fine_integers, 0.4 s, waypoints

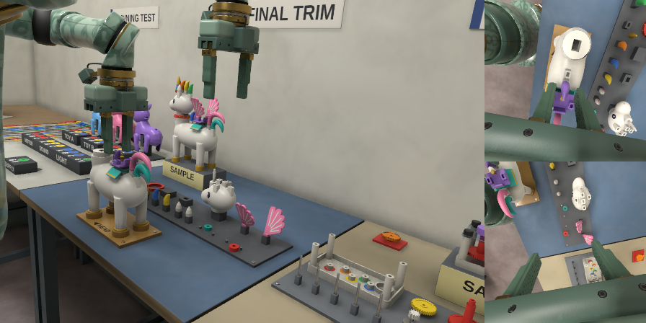R 481 -193 302, 0 0 -100, 100 -7 0, 76. L 369 -11 174, 0 0 -100, 100 -7 0, 28. Base. Camera -50 -652 355, 77 59 -25, 62 -78 8
48102,-19316,30168,22937,21440,36,7619,36926,-1147,17405,22920,21429,-10,2834,0,0,0

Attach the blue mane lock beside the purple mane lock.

48069,-19327,30181,22936,21439,44,7619,40473,-200,19078,22895,21453,9,2834,-10,-2,2
